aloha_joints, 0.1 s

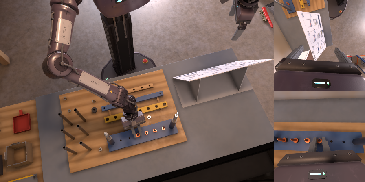R joints 75 35 -122 82 -24 -34 -45, 593 -205 57, 57 -6 -82, -10 -100 0, 18. L joints 156 40 -147 103 -76 43 -167, 464 299 475, 0 0 -100, -86 50 0, 110. Torso joints 862. Base. Camera 831 -284 1216, -36 15 -92, 45 89 -3
[2.731, 0.691, -2.563, 1.791, -1.335, 0.757, -2.914, 1.00, 1.312, 0.609, -2.124, 1.433, -0.424, -0.597, -0.787, 0.17, 0.862, 0.000, 0.000, 0.000]

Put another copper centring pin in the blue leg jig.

[2.731, 0.692, -2.563, 1.791, -1.335, 0.757, -2.914, 1.00, 1.325, 0.620, -2.117, 1.454, -0.441, -0.602, -0.782, 0.21, 0.862, 0.000, 0.000, 0.000]
